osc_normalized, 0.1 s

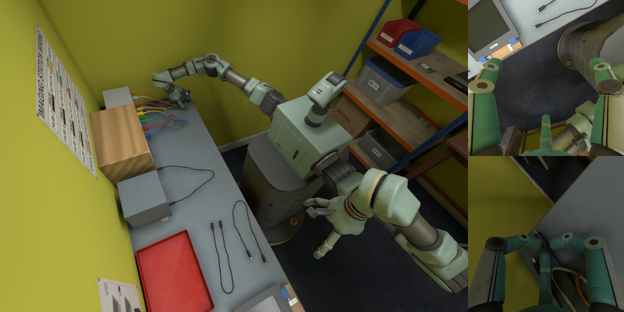R 317 -652 805, -53 -8 -84, 83 12 -54, 16, tips 0 -17 132, 14 6 132, -15 7 132. L 270 335 1126, 0 0 -100, 0 -100 0, 142, tips 0 82 147, 71 -41 147, -71 -41 147. Base. Camera 630 328 1714, -34 -45 -82, -86 49 9

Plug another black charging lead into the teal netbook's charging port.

[0.000, 0.000, 0.000, 0.000, 0.000, 0.000, 0.88, 0.000, -0.006, 0.000, 0.000, 0.000, 0.000, 0.000, 0.000, 0.000, 0.000, 0.000, 0.000, 0.000, 0.000, 0.000, -1.00, 0.000, 0.000, 0.000, 0.000, 0.000, 0.000, 0.000, 0.000, 0.000, 0.000, 0.000, 0.000]
